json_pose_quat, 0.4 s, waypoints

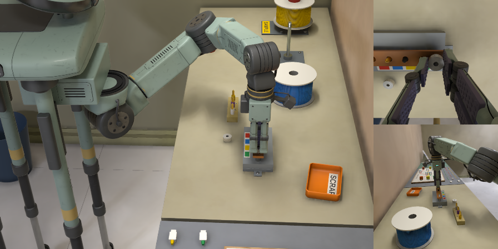R 641 -152 803, 0 0 -100, -4 -100 0, 22. Base. Camera 579 -1369 1719, -8 81 -58, 100 7 -4
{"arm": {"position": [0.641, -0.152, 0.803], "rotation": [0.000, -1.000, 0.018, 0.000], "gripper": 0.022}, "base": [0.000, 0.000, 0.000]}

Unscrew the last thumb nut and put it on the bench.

{"arm": {"position": [0.641, -0.151, 0.803], "rotation": [0.001, -0.906, -0.424, 0.000], "gripper": 0.012}}
